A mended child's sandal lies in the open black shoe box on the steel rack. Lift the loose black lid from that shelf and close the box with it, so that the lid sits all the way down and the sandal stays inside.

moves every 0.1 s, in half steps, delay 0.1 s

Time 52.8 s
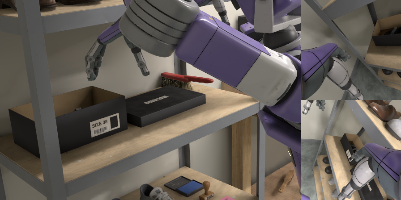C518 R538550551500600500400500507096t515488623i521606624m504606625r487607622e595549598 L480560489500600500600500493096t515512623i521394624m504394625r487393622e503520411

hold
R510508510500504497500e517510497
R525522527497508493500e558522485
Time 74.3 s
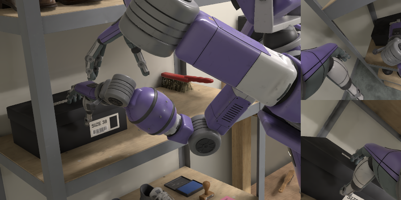C518 R442606560462581544447442561077t515501625i521593626m504593625r487594622e532625543 L480560489500600500600500493096t515512623i521394624m504394625r487393622e503520411

R500522500m500500501
R499526502
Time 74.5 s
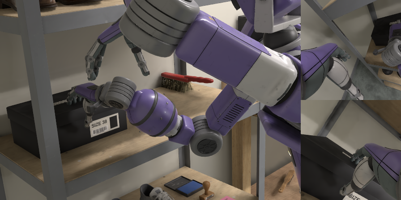C518 R442607559461581545447441561079t515501625i521595625m504595624r487594622e533625543 L481560489500600500600500493096t515512623i521394624m504394625r487393622e503520411

R498524503
Ri500496501m500495502
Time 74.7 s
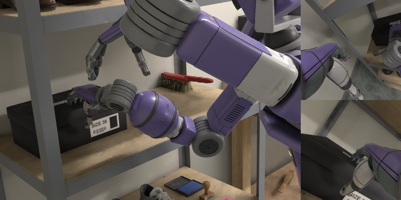C518 R442608559460580545448440560081t515501625i521596625m504597624r487594622e534626543 L481560489500600500600500493096t515512623i521394624m504394625r487393622e503520411

Ri500494501m500494502
Rm501492502
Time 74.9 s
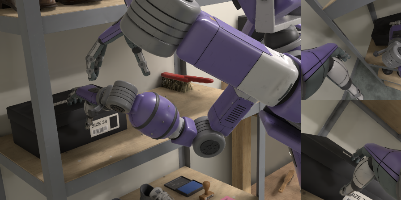C518 R442608559460579546448439560082t515501625i521597625m504598625r487595622e534626543 L481560488500600500600500493096t515512623i521394624m504394625r487393622e503520411

R497514505t500494500i499498501m501497502r500505500
R499496502t500489499i499502502m501503502r501508500
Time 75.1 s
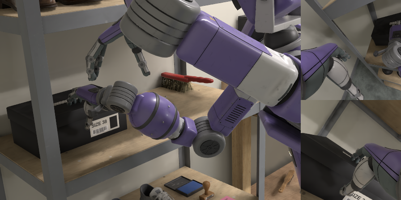C518 R442608559460579546448439560082t515500625i521597625m504598625r487595622e534626543 L481560489500600500600500493096t515512623i521394624m504394625r487393622e503520411

R507474497497500498500t500488498i499504501m501507501r500512500
R525456489505500506500i499504500m500509500
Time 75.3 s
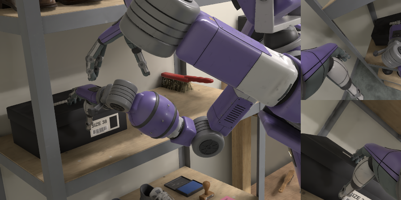C518 R442607559461580545448440560091t515493624i521598626m505599627r488601622e534626543 L481560489500600500600500493096t515512623i521394624m504394625r487393622e503520411

R547450475515500513500i500506498m499506499
R562456468520502517500m499502499r500501500
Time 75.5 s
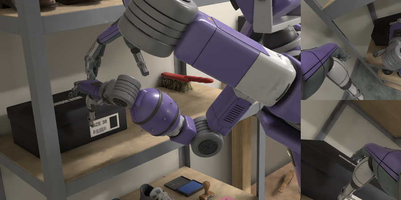C518 R446602558458577548450436558096t515488623i520602626m505606626r487607622e534626543 L480560489500600500600500493096t515512623i521394624m504394625r487393622e503520411

R562464468522502518500
R549474476517500514500i501504499
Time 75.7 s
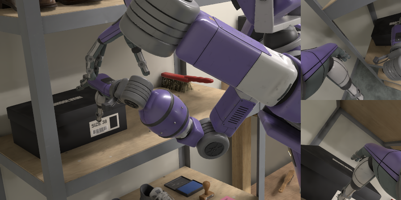C518 R452597554453570554455428553096t515488623i520602626m504606626r487607622e537628544 L481560489500600500600500493096t515512623i521394624m504394625r487393622e503520411

R536482484512500511500
R519490491508500506500
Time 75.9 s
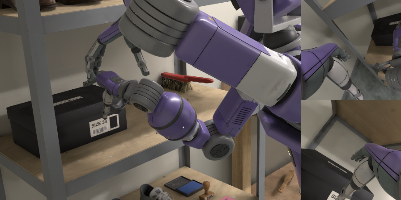C518 R457594552449564558459423549096t515488623i521603625m504606626r487607622e541629544 L480560489500600500600500493096t515512623i521394624m504394625r487393622e503520411

hold
R500500500
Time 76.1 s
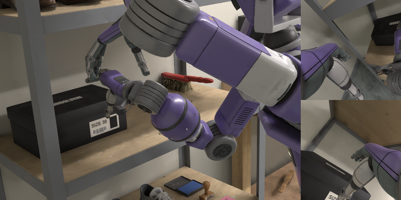C518 R459593551448561559460421547096t515487623i521605624m504606626r487607622e542630545 L481560489500600500600500493096t515512623i521394624m504394625r487393622e503520411

hold
hold
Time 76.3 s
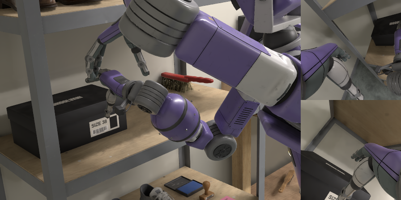C518 R459593551448561560460421547096t515487623i521605624m504606626r487607622e542630545 L480560489500600500600500493096t515512623i521394624m504394625r487393622e503520411

hold
hold
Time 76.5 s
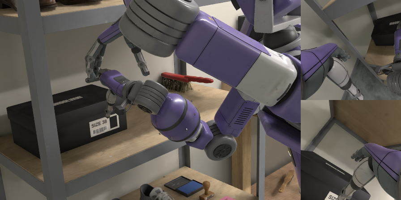C518 R459593551448562560460421547096t515487623i521605624m504606626r487607622e542630545 L480560489500600500600500493096t515512623i521394624m504394625r487393622e503520411

hold
hold
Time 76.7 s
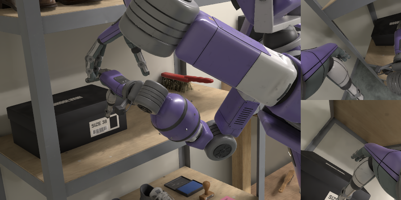C518 R459593551448562560460421547096t515487623i521605624m504606626r487607622e542630545 L480560489500600500600500493096t515512623i521394624m504394625r487393622e503520411

hold
hold
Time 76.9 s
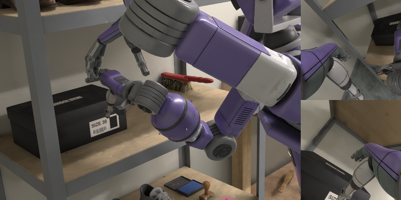C518 R459593551448562560460421547096t515487623i521605624m504606626r487607622e542630545 L480560489500600500600500493096t515512623i521394624m504394625r487393622e503520411

done
